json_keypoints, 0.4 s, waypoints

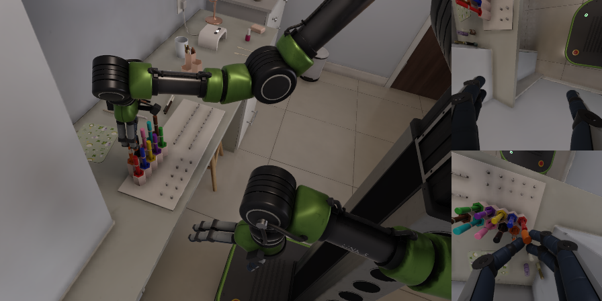R 584 18 196, -4 12 -99, -33 94 13, 3, tips 0 -11 145, 12 12 148, -12 5 145. L 246 222 206, 47 0 -88, -88 0 -47, 126, tips 0 75 145, 12 -74 147, -12 -74 147. Base. Camera 231 463 785, 13 -65 -75, -95 -31 11
{"right": {"points": [589.2, 4.4, 315.0, 587.7, 7.8, 194.5, 580.2, 29.2, 197.4], "thumb": [0.0, -11.4, 145.1], "index": [11.5, 11.9, 148.0], "middle": [-11.5, 5.2, 145.1]}, "left": {"points": [190.1, 222.2, 312.3, 181.9, 221.8, 172.1, 310.9, 222.1, 240.6], "thumb": [0.0, 75.2, 145.4], "index": [11.5, -74.1, 146.5], "middle": [-11.5, -74.1, 146.5]}, "base": [0.0, 0.0, 0.000]}

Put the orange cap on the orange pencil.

{"right": {"points": [620.9, -9.1, 313.0, 619.4, -5.0, 192.6, 612.4, 13.5, 195.0], "thumb": [0.0, -6.4, 142.7], "index": [11.5, 3.8, 145.3], "middle": [-11.5, 5.1, 145.0]}, "base": [0.1, 0.0, 0.000]}
